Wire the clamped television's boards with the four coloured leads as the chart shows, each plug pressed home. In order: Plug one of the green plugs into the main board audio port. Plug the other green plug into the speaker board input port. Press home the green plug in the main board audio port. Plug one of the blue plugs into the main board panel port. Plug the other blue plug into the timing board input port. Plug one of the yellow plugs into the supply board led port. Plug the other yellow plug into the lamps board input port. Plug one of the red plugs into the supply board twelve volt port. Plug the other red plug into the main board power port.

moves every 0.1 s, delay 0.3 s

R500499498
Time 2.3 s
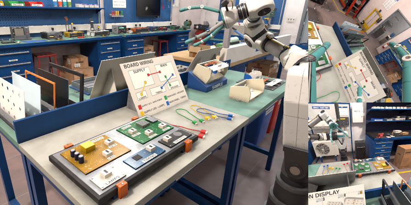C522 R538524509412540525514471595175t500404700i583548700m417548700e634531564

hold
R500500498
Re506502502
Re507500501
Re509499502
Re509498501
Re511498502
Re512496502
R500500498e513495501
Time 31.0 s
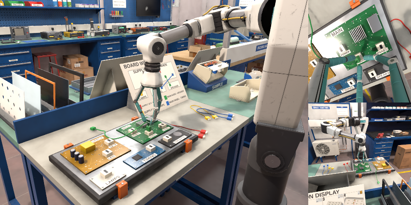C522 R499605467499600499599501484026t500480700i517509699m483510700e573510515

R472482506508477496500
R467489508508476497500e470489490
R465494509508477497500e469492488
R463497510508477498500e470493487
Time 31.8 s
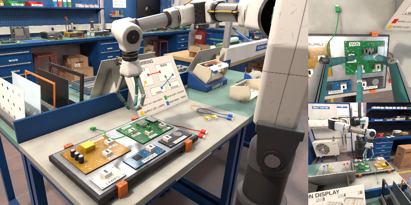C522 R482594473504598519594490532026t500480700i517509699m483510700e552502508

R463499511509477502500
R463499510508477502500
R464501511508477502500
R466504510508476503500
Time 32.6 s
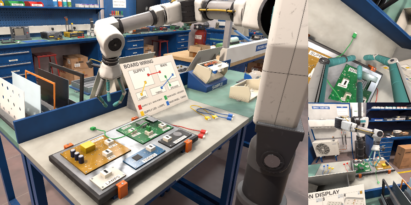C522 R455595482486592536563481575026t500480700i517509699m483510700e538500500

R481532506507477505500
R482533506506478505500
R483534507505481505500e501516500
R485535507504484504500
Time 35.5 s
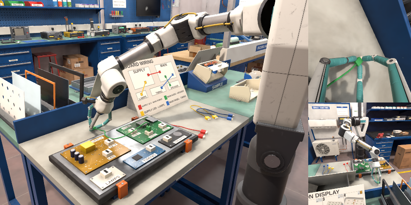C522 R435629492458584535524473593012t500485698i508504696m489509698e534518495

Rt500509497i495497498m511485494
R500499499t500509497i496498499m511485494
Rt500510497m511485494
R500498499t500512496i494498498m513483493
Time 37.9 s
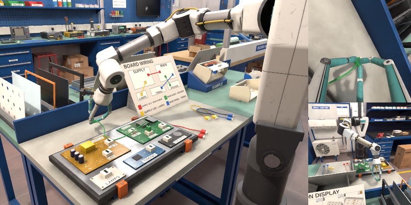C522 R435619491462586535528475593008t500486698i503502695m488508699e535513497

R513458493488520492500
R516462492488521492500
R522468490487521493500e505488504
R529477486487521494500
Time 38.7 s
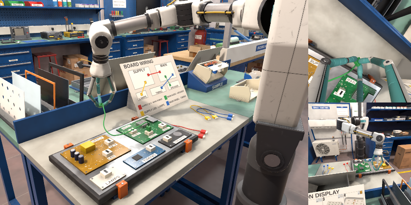C522 R448597486491597521563489577007t500486698i502501695m488508699e535503498

R548498479486521497500
R549498480485521498500t500519493i488494494m522477487
R549498479485521499500
R550499479485520500500t499521492i486493494m524476486
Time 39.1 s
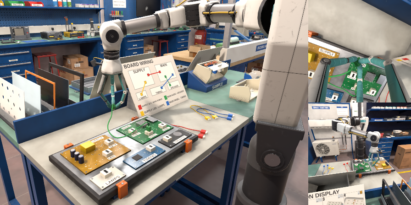C522 R463596479498600507578497562007t500486698i502501695m488508699e544504504

R550499479485520501500t499520493i488494495m523477487
R550499479485520502500t499521492i487493494m525476486e561505516
R550499479485521503500
R551499479486521504500t499520493i489495495m523477487
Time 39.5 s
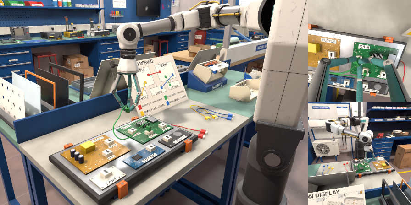C522 R479596472499600491591505542007t500486698i502501695m488507699e559507511

R551500479486521504500t499522492i487494494m524476486
R550502479486520505500t499520493i489495495m523477487
R549505479486520506500t499522492i487494494m525476486
R545509480487520507500t499525490i484492492m528474483
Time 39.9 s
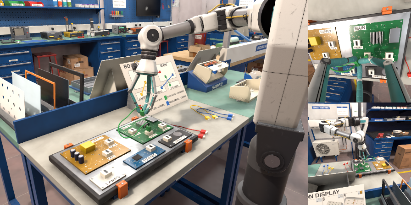C522 R495596465491597476597513518007t500486698i502501695m488507699e579508516

R542514482488520507500t499520493i489495496m523476487
R535519484490518507500t499520493
R529522487491515506500t499520493
R520522491494510504500t499520492i490495495m523476486
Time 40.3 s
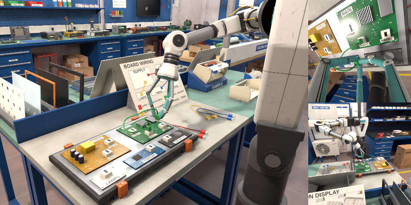C522 R510598458478591466597521493007t500486698i502501695m488507699e603509516

R512521494496506503500
R506517496
R502512497
R501507498
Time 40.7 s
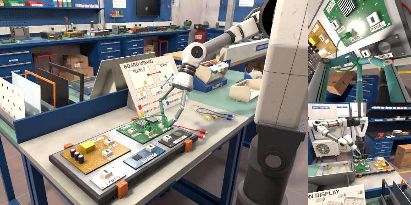C522 R518605455466586462593525475007t500486698i502501695m487507699e618509513

hold
Rt499521493i491496496m524476486
hold
hold
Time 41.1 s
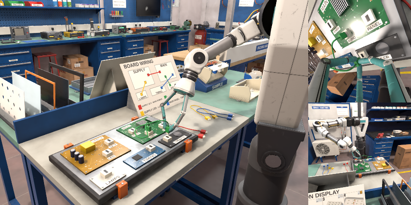C522 R519609454465585461593526473007t500486698i502501695m487507699e619510512

hold
hold
hold
R500499498
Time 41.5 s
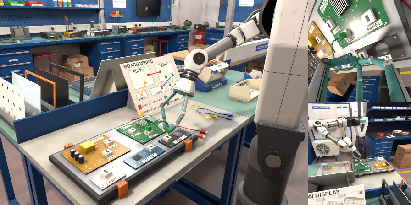C522 R519609454465585461593526473007t500486698i502501695m488507699e619510512

hold
Rt499521492i492497497m524475485
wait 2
R500502498501499499500
R499505499501498498500
R499506499501498498500
R499505499
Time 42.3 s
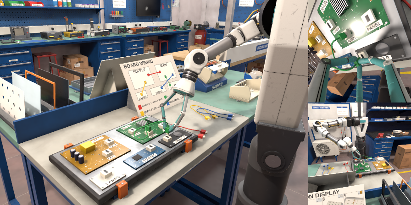C522 R519609454465585461593526473007t500486698i502501695m488507699e619510513

R500504498
R501504498
R501504498t499522492i493497497m525474485
R500504498
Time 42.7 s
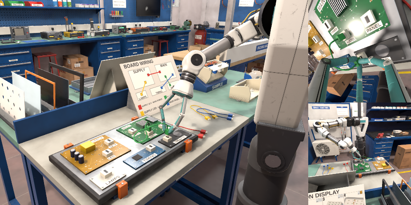C522 R519612455467586461594524475007t500486698i502501695m488507699e617511513

R500504498t499523491i492496497m526473484
Rt499526489i488494495m530471481
Rt499529488i485492493m534470478
Rt499530487i484491492m535470477
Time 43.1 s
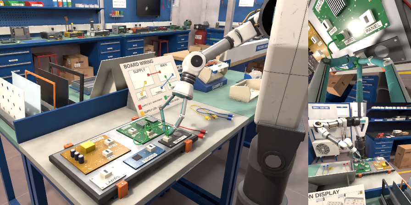C522 R519613454467586461594525475007t500486698i502501695m487507699e616512513

Rt499528488m532471479
Rt499528489
Rt499528489i485492493
R500503497501500499500t499528489
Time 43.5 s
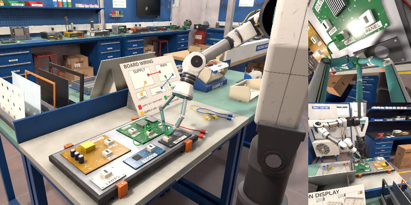C522 R519613455467586461594525475007t500486698i501501694m487507698e616512513

R500505497t499528488
R500506497502500499500t499528488
R500508498t499528488
R500508498502500498500t499528489i486492494
R500509498t499528489
R500509497t499528488
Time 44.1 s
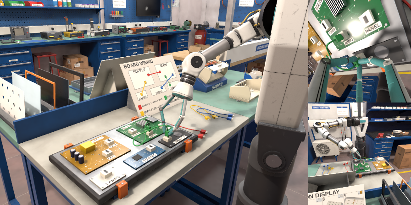C522 R519614455468587462594524476007t500486698i501501694m487507698e615512513

R500507498501500499500t498527488i487493494
Rt498527489
Rt498528489i488493495
Rt498527489
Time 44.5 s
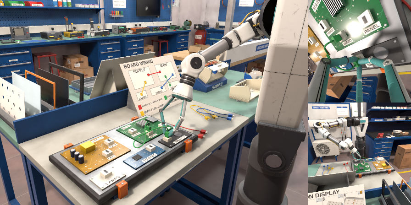C522 R519615455469587463594524476006t500486698i501501694m487506698e614512514

Rt500528488i479487488m537480481
hold
R499505497501500498500t500521492i484490492m528484487
R499499495504500496500t500506498i496497499m507492497
R498495493508499493500t500498501i503500502m497497501e481498504
R497493492512499489500t500498500i503501501m497498500
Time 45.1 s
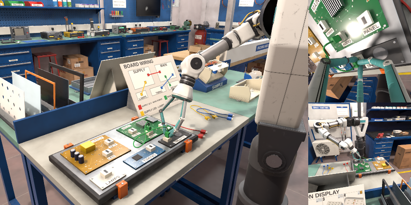C522 R519615455469588463594523476006t500488697i498500692m489510698e614513514

R496491493514499487500t500498500i503502501m496498500
R497491494512500489500t500498500i503502501m497499500
R498490496510500492500i502501500m497500500
R499488496510500492500t500499500
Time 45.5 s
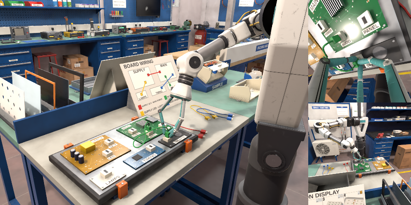C522 R519615455474592469596519477009t500484698i501501693m487509699e609512515

R499485496511500491500m499500500
R498479496512500490500
R497471497512500490500m501500500
R498461499508500494500t500500501i508505503m500501500
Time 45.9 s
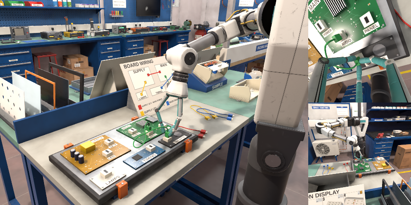C522 R519613454485597481597511480015t500482698i504503694m483508699e598512516

R498452500503501499500t500499501i511506504m499502500e502480501
R498444503497501504500t500498501i510506504
R496440506492501508500i506503503
R490445512489501510500i503502502m500501501
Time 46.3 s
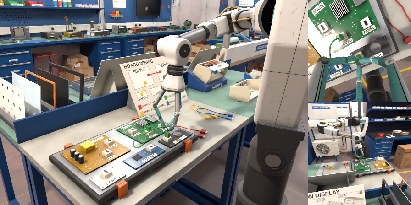C522 R518605454494600493598504480017t500481698i506504695m483508699e586510516

R482457518488501511500i502501501
R475479523488502512500
R470501526488502512500
R473524524489502512500
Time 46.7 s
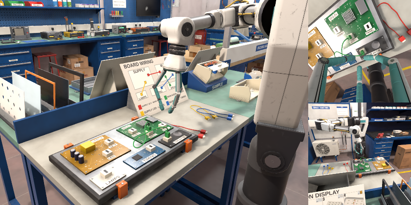C522 R516586456488598487597509479027t500480699i517510699m482510699e596504517

R478540520490501512500
R484548513492501510500
R488550506494501508500
R491544500
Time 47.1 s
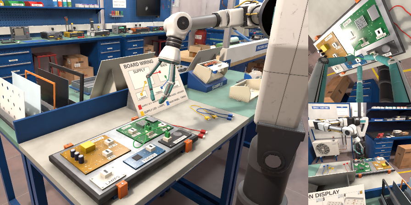C522 R506585464474593473595519475028t500480699i518510700m482511700e607506515

R494536496498501503500
R496525494
R497516495
R499508496
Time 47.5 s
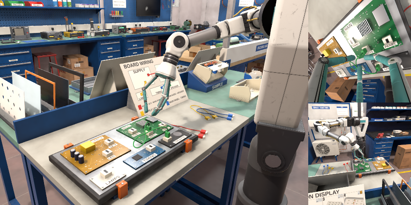C522 R501599466467588467593524473028t500480699i518510700m482511700e606510515

hold
hold
hold
R500502498
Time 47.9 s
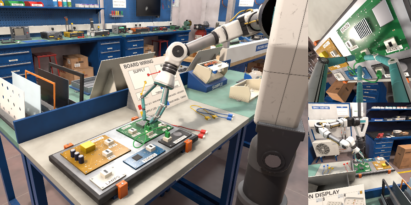C522 R500606465466588466593525472028t500480699i518510700m482511700e604512515

R500504498501500500500e498499500
R500508498501499499500e496498501
R500511498502499499500e494499501
R500513498e494503500
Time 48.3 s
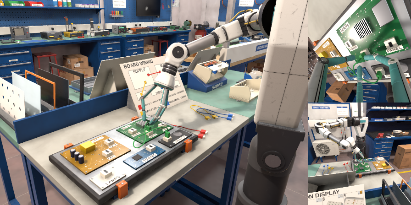C522 R500607465466588466593525472028t500480699i518510700m482511700e604513515

R500513499502500499500
R500511499
R500509498502500499500
R500505498501500499500
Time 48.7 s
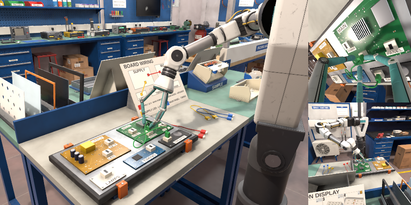C522 R500611465467589467593525473028t500480699i518510700m482511700e601513516

R501502498
hold
hold
hold
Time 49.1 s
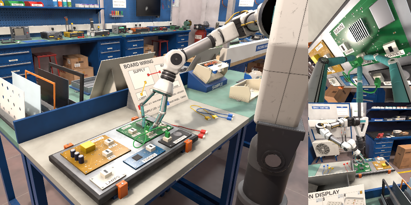C522 R499614465468589468593524473028t500480699i518510700m482511700e600514516

hold
Rt500504500i495497500m505497500
hold
Rt500504501i495497500m505497500
Rt500504500i500500499m505497499
Rt500505498i492496497m508495497
Rt500516493i478488491m521487490
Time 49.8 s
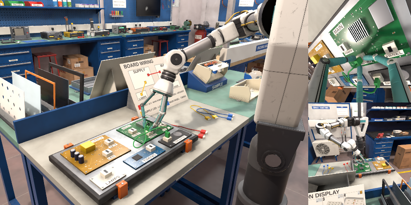C522 R500614465468589468593524473021t500483699i515509700m486509700e600514516

Rt500524489i467481484m532480483
Rt500526489i464480482m533477481
Rt500526489i465480481m534475480
Ri475485486m534473479
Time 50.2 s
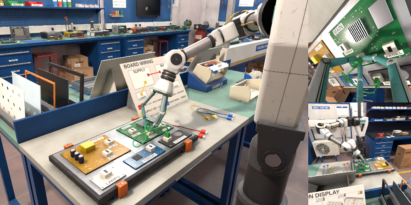C522 R500614465468589469593524473016t500486698i513508699m489509699e600514516

Ri475486487m533472479
hold
hold
Ri474487487m532470479
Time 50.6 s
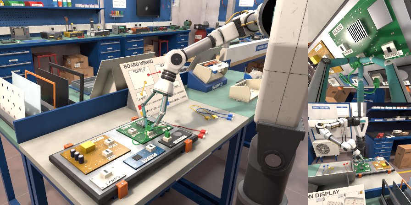C522 R500614465468589469593524473009t500487697i505503696m490510699e600514516

hold
hold
Rm532469479
R498499496500500499500
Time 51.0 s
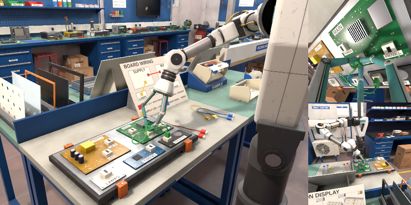C522 R500614465468590469593524473009t500487697i505503696m490510699e600514516

R498499496500500498500i474488487m531468479
R497499496500500496500
R496499497500501495500i475489488m530468479
R496500497500501495500
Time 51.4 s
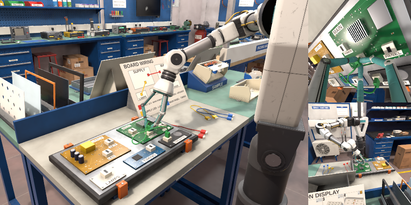C522 R500614465468590469593524473009t500487697i505503696m490509699e599514516

R497500496500501496500
R498502496t500527488i476490489m530467479
R498504497
R498506497t500526489i477491490
